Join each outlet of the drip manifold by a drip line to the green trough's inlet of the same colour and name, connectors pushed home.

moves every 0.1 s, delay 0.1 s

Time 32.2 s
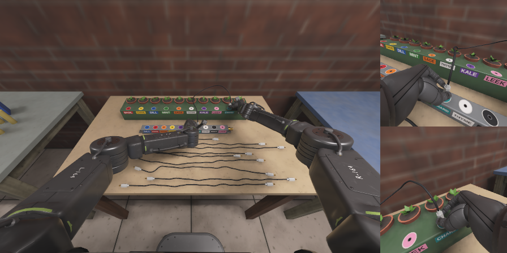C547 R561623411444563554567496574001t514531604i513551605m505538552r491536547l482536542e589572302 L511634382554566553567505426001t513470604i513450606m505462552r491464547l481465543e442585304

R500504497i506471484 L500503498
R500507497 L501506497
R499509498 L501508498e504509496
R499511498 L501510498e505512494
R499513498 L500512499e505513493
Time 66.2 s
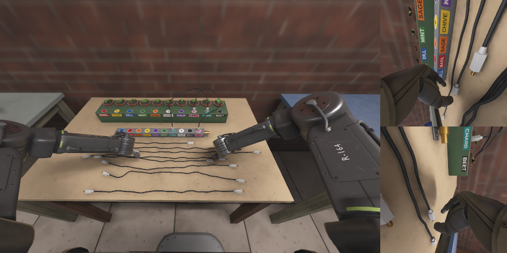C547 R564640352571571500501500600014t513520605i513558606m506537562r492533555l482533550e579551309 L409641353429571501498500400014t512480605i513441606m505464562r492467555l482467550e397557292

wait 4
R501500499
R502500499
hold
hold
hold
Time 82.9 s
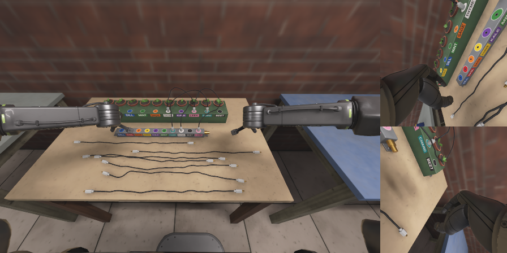C547 R572608353553585501498500600014t512521605i513558605m505537562r492534555l482533550e607537291 L416608354448585500501501400015t513480604i513442605m505463562r492467555l482467550e390537283

hold
B499500500
B494502500
B484505500
R499498497500500500500 L499498497500500500500 B472509500
B461512499
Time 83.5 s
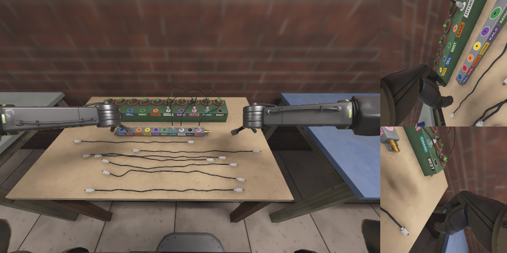C547 R572608353553585500498500600014t512521605i513558605m505537562r492534555l482533550e607537290 L416608353447585499501500400015t513480604i513442605m505463562r492467555l482467550e389537281

B452514499
L499499497 B445516499
R501500499 B440518499
B438519499
B439519499
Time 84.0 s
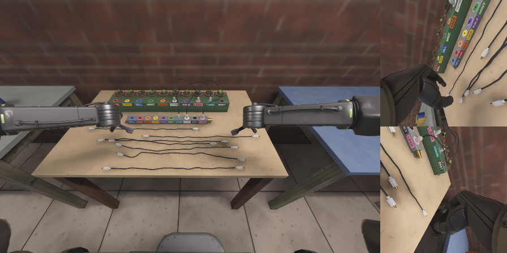C547 R572608353553585501498500600014t512521605i513558605m505537562r492534555l482533550e606537288 L416608353447585499501500400015t513480604i513442605m505463562r492467555l482467550e389537279

B442518499
R500500500 B446516499
B453514500
B462511500
B473508500
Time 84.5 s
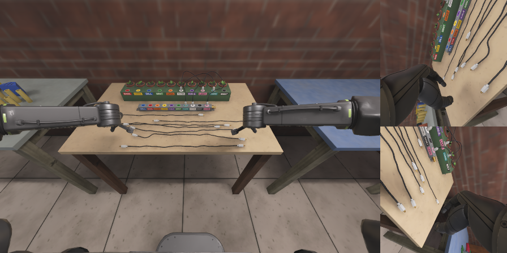C547 R573608354553585501498500600014t512521605i513558605m505537562r492534555l482533550e607537293 L416608354447585500501500400015t513480604i513442605m505463562r492467555l482467550e390537284

B484505500
hold
hold
hold
hold
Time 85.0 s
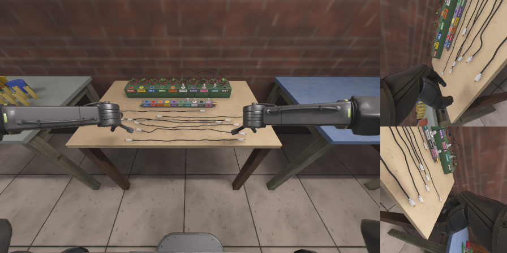C547 R572608354553585500498500600014t512521605i513558605m505537562r492534555l482533550e607537292 L416608354447585499501500400015t513480604i513442605m505463562r492467555l482467550e390537283

hold
hold
hold
hold
hold
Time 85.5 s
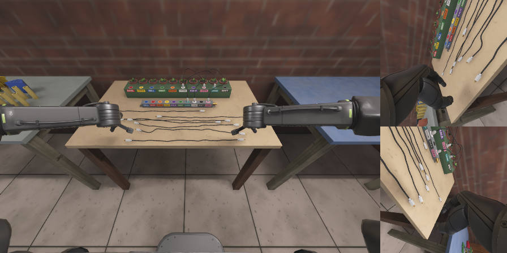C547 R572608353553585501498500600014t512521605i513558605m505537562r492534555l482533550e607537292 L416608354447585499501500400015t513480604i513442605m505463562r492467555l482467550e390537283

hold
hold
R500505501500500499500 L500505500500500501500
R500513504500500497500 L501513503500500503500
R499527510500500495500 L501527508500500505500
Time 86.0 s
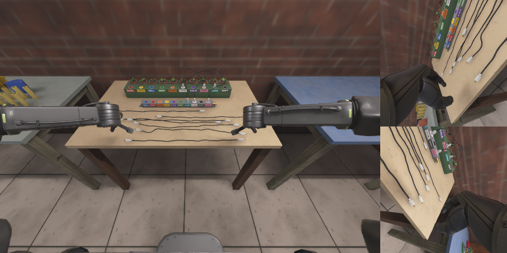C547 R572608354553585501498500600014t512521605i513558605m505537562r492534555l482533550e607537292 L416608354447585499501500400015t513480604i513442605m505463562r492467555l482467550e390537283

R499540515500500492500 L502540512500500508500
R499550519501500490500e468528528 L502550515500501510500e530524534
R499556521501499489500e463533529 L503556517500501511500
R498557521501499489500 L503557517500501511500
R498554519501499489500 L503554515501501511500
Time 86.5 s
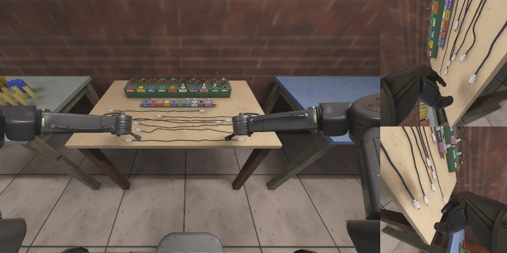C547 R572623360562579500499501600014t512521605i513558605m505537562r492534555l482533550e598545300 L416623359438579499501500400015t513480604i513442605m505463562r492467555l482467550e398544293

R498544516501499491500 L503544512501501509500e526540518
R499532511501499494500 L502532508501501507500e517533510
R499518506 L501518504e510521505
hold
R500502500
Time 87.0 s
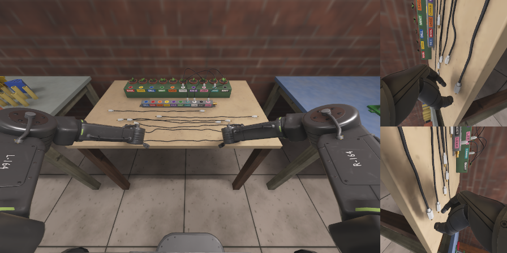C547 R572640366570571501498500600014t512521605i513558605m505537562r492534555l482533550e587557305 L417640363430571499501500400015t513480604i513442605m505463562r492467555l482467550e408556300

L501500499500500500500
hold
hold
R501505499500501499500 L499505500
R501510499 L499511500500499500500
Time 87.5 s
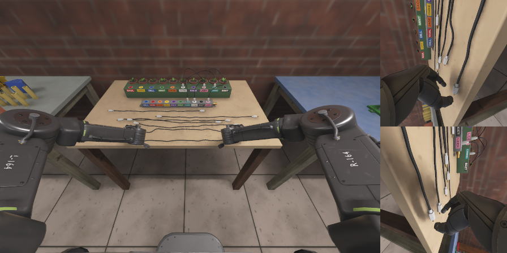C547 R572640366570571502498500600014t512521605i513558605m505537562r492534555l482533550e586558306 L417640364429571500501500400015t513480604i513442605m505463562r492467555l482467550e408557300

R500513499 L499514500
R500513500 L500513499
R500511500 L501511499
R500509499 L501509499
R500506499
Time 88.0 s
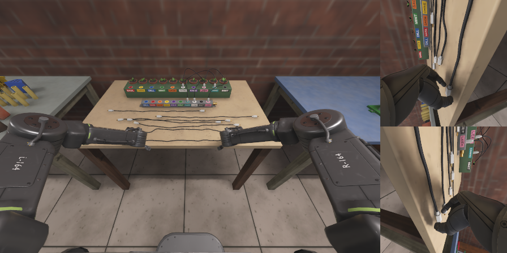C547 R572645366571570501499500600014t512521605i513558605m505537562r492534555l482533550e584562306 L417645364429571499501500400015t513480604i513442605m505463562r492467555l482467550e410561301

hold
hold
hold
Rt501504500i500498500 L500500499t500498500i500503500
R500501499t501506500i500495500 L500501499t500496500i500505500
R500500499t501506500 L500500499i500505500
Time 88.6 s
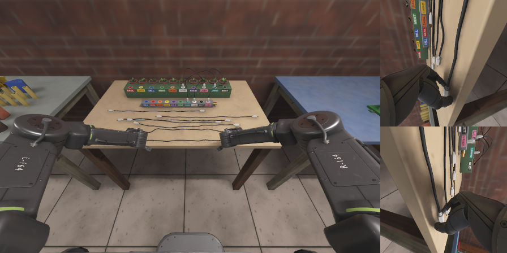C547 R572646366571570501499500600013t512522605i513558605m505537562r492534555l482533550e584563306 L417647364429571499501500400013t512479604i513443605m505463562r492467555l482467550e410562301

R500499499t501506500i501495500 L500499499t500496500i500506500
Rt501506500i501494500 Lt501496500i501506500
R501500499t501506500i501494500 L500500499i501507499
Rt500502499i500496499 Lt500497500i501508499
Rt501511496i501489496r500500499l501500499 Lt500499500i501504499
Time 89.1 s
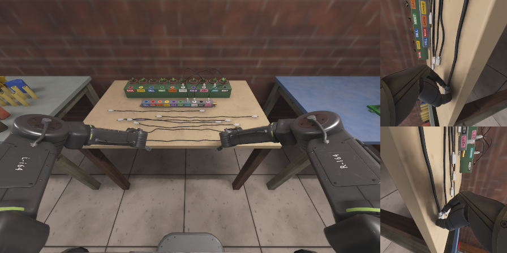C547 R572646367571570501499500600004t512528606i513553606m505537562r492534555l482533550e584563306 L417646364429571499501500400006t513474604i513448606m505463562r492467555l482467550e410562301

Rt502520492i503481492m500500497r500500498l501500498 Lt501491497i502512496m500500499r500499499l501500499
Rt503524490i504477490r500500497 Lt502481493i504520491m500500497r500500498l501500498
Rt504525488i505476489l500500498 Lt503476490i505525488r500500497
Rt503525489m500500497r500500498l500500498 Li505523489m500500497l501500498
R500500499t503524489r500500498 L500499499t503477490m500500497r500500498l500500498
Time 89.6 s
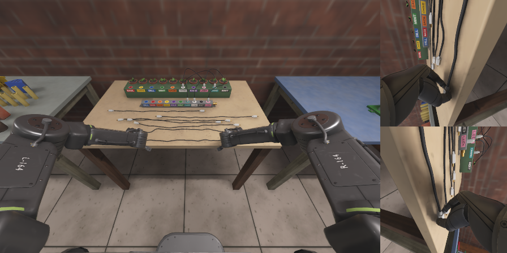C547 R572646366571570501499500600001t513531604i513551605m505537559r492534552l482533547e584563306 L417647364429571499501500400002t513472604i513452605m506463560r492466553l483467548e410562301

R499495499t503521491i504479491m500500497r500500498l500500498e499496501 L501496499r500500498l500500498
R498489499t503524489i504477489r500500498e499491502 L502490499m500500497r500500498l500500498
R494478500501501502500t503521491i504480491m500500498r500500498l500501498 L504478500501499498500t501484494i503516493r500500498
R490466501501503504500t501513495i502487495m500500498r500500498 L506466502501498496500t500491497i502510497m500500498r500500498l500499498
R482456503503506509500t501511496i501490497m500500498r500501498l500501498 L508456506503495491500m500500498r500500498
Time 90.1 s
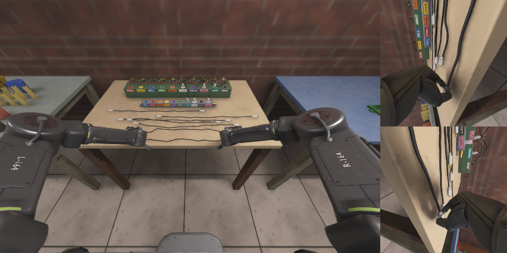C547 R571643366570571501499500600001t513530604i513551605m505537555r492534549l482534545e584560306 L417643364430571499502500400002t513472604i513451605m506463556r492467550l482467546e409560301

R475450506504510514500m500500498 L510449510504491486500t500490497m500500498r500499498l500499498
R467447510506514520500e499474502 L511446515506487480500
R463447512508517524500r500501499 L511446519508485475500
R459447514509519527500e484462506 L511446521509483472500
R457448514510520528500e481459505 L511447522510482471500m500499499r499499499l500499499
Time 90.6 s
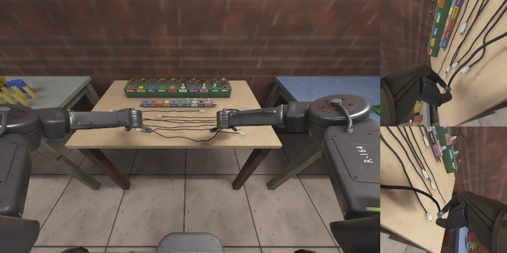C547 R559624370552585497516494599002t513530604i513552605m505537553r492535547l482535543e586551307 L422624370449586496517505402003t513473604i514451605m506463553r492466548l482466543e404551298

R455449514510519529500e480460504 L511448523510483470500
R453452514511517530500e487472501 L511451523511484470500
R451456514513515531500e490483501 L513455524513486470500t502486495i502512495r500499500
R449460515514513531500e491493502 L514459525515488470500t501487496i501511496
R446463515516511531500t500514495i502486495r499501500e491496502 L515463526516490469500t502485495i502513495
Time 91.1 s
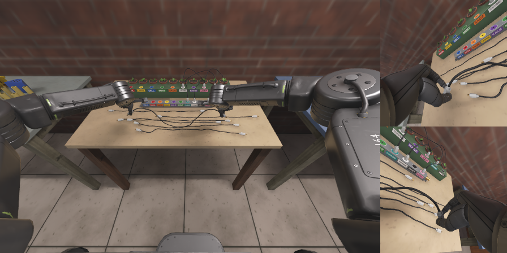C547 R540606376513599503542492590002t513530604i513552605m505537553r492535547l482535543e580538308 L428605379488599503541507409003t513473604i514451605m506462553r491465547l482465543e401546295

R444465515517509531500t501516494i503484494 L515465526517491469500t502483494i502516494
R443466516518509531500t501519493i503481493 L514467526517491469500t502481493i503518492
R443467516518509531500t501521491i504479491 L515467525518491469500t502479491i503521490
R443467516519509531500t501523490i504477490e482509506 L516467526518491469500t502476490i504523489
R443468515519508531500t502524489i505476489e479513507 L516468525518491469500e501506503
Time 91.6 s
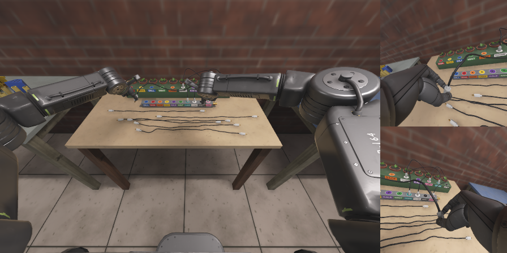C547 R516592383474593526557493582001t513530604i513551605m505537553r491536547l482535543e576537309 L435592391527593526556507417002t514472604i513452605m506462553r492464547l482465543e399547293

R446471513518508529500 L515471524516492472500t502477490
R452474512516507526500i504477489 L514474521515493475500i503523489
R464481509512505521500 L511480516511495480500
R475486506509503515500 L508486510508496486500
R486492503505502509500 L505491505505498492500t502481492i503520491
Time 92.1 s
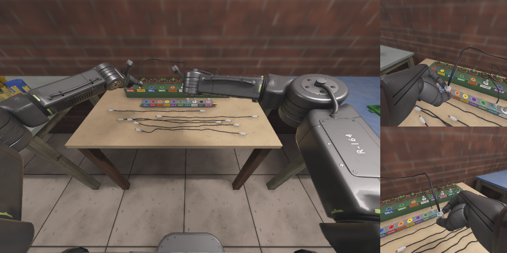C547 R495581389448571547566499575001t512531604i513551605m505537553r491536547l482535543e568542311 L441581401553571546565501424002t514472604i514451606m506462553r492464547l482465543e400549294

Rt502521491i504480491 Lt501488496i502513495
Rt501513495i502487495 Lt500491497i501510496
Rt501511496i502489496
Lt500490497
R501499498
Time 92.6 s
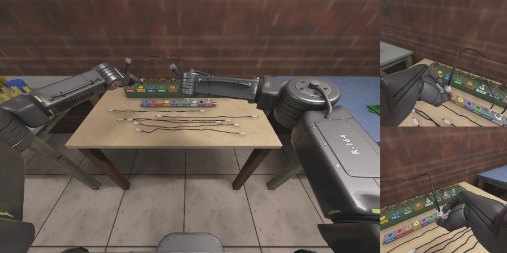C547 R493580390445567550567500574002t513530604i513552605m505537553r491536547l482535543e565543312 L442580402556567549566500425003t514473604i513451605m506462553r492464547l482465543e400550294

Rt500511496
hold
B504502500
B512506500
B521510500
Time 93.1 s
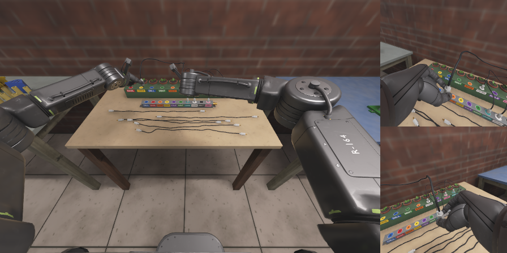C547 R493579390445567550567500574002t512530604i513551605m505537553r491536547l482535543e565543312 L441579402556567550566500425003t514473604i513451605m506462553r492464547l482465543e399550294

B529514500
B535518501
B541521501
B545523501
B548524500
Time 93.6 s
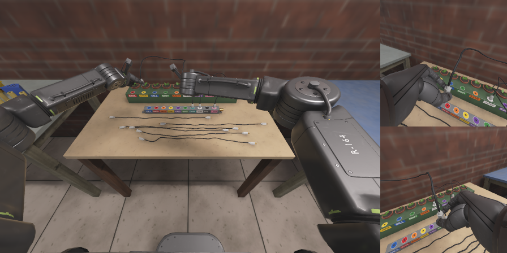C547 R493580390445567550567500574002t512530604i513551605m505537553r491536547l482535543e565543312 L442580402556567549566500425003t514473604i513451605m506462553r492464547l482465543e400550295

B550525500
B550525501
B548524501
B545522501
B541520500
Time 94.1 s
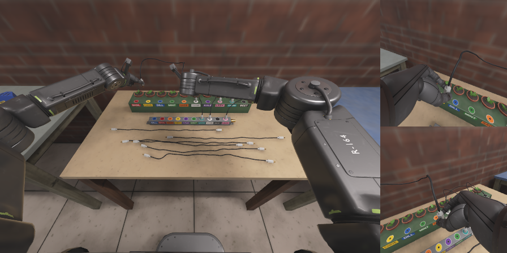C547 R493580390445567550567500574002t512530604i513551605m505537553r491536547l482535543e566543311 L442580402556567549566500425003t514473604i513451605m506462553r492464547l482465543e400550293

Lt499489497 B535518500
B528514500
B521510500
B512506500
hold
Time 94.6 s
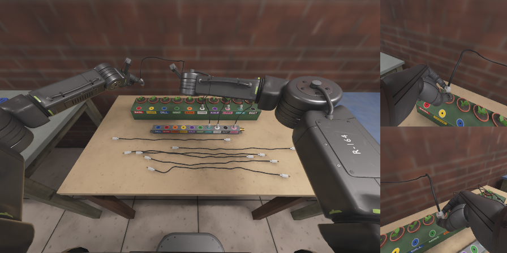C547 R493580389445567550567500574002t512530604i513551605m505537553r491536547l482535543e567543311 L442580401556567549566500425003t513473604i513451605m506462553r492464547l482465543e400550293

hold
hold
hold
hold
hold
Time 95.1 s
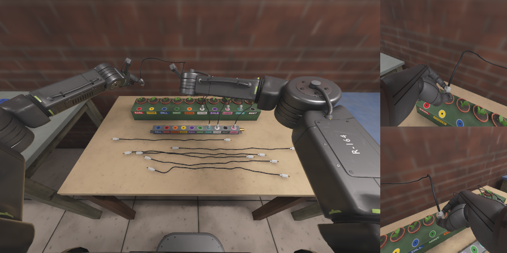C547 R493579390445567550567500574002t512530604i513551605m505537553r491536547l482535543e565543312 L442579402556567549566500425003t513473604i513451605m506462553r492464547l482465543e399550295

hold
hold
hold
hold
hold
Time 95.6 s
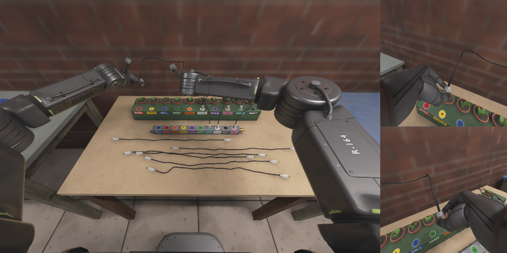C547 R493579390445567550567500574002t512530604i513551605m505537553r491536547l482535543e566543312 L442579402556567549566500425003t513473604i513451605m506462553r492464547l482465543e400550294

hold
hold
R501508496 L501506500501500500500
R501519493 L501515503
R502537489501500500500 L501530508503500499500
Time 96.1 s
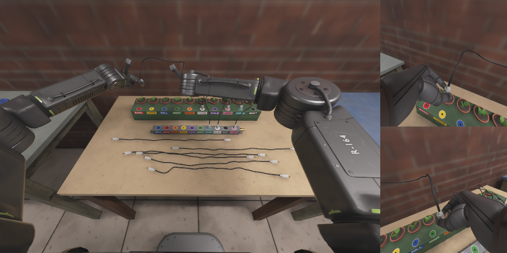C547 R493582390445567550567500574002t512530604i513551605m505537553r491536547l482535543e566545312 L441581403556567550566500425003t513473604i513451605m506462553r492464547l482465543e400551295

R502552486502500500500 L502543512504500499500
R502563483e502535499 L501552514504499499500
R501567482502500500500e500546497 L502555514504499499500t500487495i502511496
R501567481e500553494 L501554512504499499500t500485494i502513495
R501566482502499501500e500563489 L501551509t501483493i503516494
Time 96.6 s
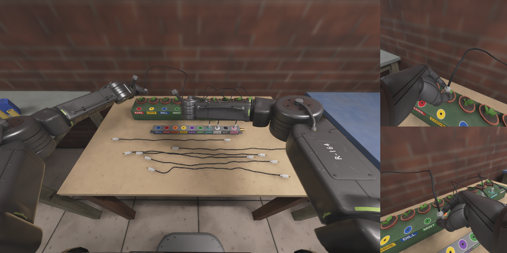C547 R493602385445566551567499574002t512530604i513551605m505537553r491536547l482535543e567555312 L442598408556564553567503426003t513472604i513451605m506462553r492464547l482465543e404559297

R501561486e499563485 L501547505t501481492i504519492
R501555490e495558484 L501541502502500500500t501479491i504521490
R501546494e493545485 L501534499t501482493i504519492
R501538497i502489497e492535487 L501527498t500489497i502512496
R501527498e492526490 L501519498t500491497i502510497
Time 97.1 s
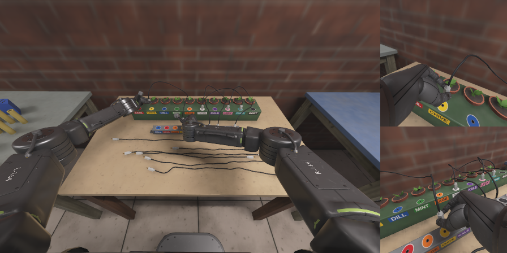C547 R493625381444565552567498575002t512530604i513551605m505537553r491536547l482535543e566578307 L441616410557562554567504426002t513471604i513451605m506462553r492464547l482465543e410570299

R502517498e495519492 L501513498
R501509498
L501503498
hold
hold
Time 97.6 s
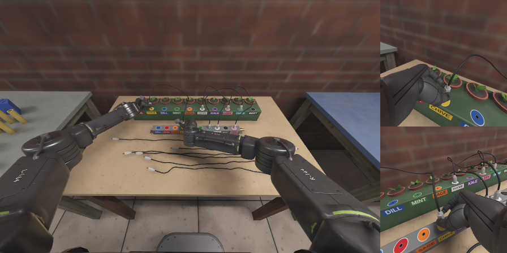C547 R493631380444565552567498575002t512530604i514552605m505537553r491536547l482535543e565585304 L442620410557562555567505426003t513472604i514450606m506462553r492464547l482465543e413574299

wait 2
R501500499 L502499499
R501501499 L503500498
R501503499
R501504499 L502501498
R501505499 L501502498
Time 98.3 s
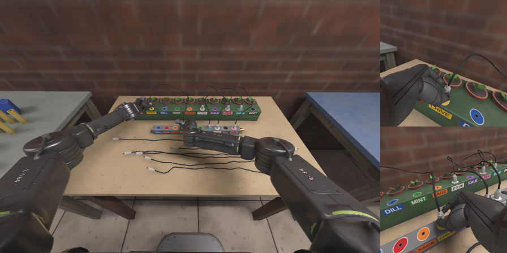C547 R493632380444565552567498575002t512530604i514552605m505537553r491536547l482535543e565585304 L442621410557562555567505426003t513472604i514450606m506462553r492464547l482465543e413574299

R501504499 L501503498
R501503499 L501504498
Rt501511497 L501504498
hold
hold
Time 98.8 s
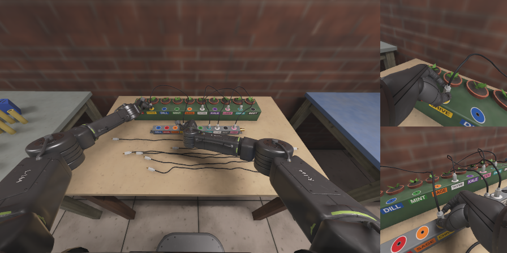C547 R493633381444565552567498575002t513530604i514552605m505537553r491536547l482535543e564586303 L442622410557562555567505426003t513472604i514450606m506462553r492464547l482465543e414575299

Rt501512496i502487496
Rt501515494i502485494
Rt501517493i502483493 Lt502488496i502514495
Rt501520492i502481492 Lt501486495i502516494
Rt501517493i503483493 Lt502483493i503519492
